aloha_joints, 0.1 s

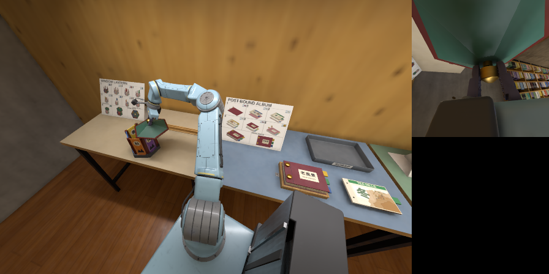R joints -111 -64 -105 76 -60 81 97, 603 -281 239, 26 38 -89, -82 57 0, 27. Torso joints 587. Camera -18 114 738, 37 -62 -69, -86 -52 0
[-1.943, -1.112, -1.836, 1.320, -1.047, 1.407, 1.697, 0.37, 0.587]

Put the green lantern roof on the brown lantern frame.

[-2.096, -1.145, -1.876, 1.146, -1.067, 1.491, 1.609, 0.22, 0.587]
